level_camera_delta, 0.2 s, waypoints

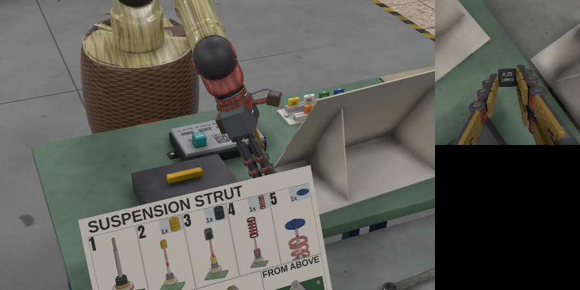R 104 819 1111, 40 90 -16, -21 -8 -97, 27. Camera 1745, 0 55 83, 100 0 0

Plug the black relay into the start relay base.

R493471519480486517473
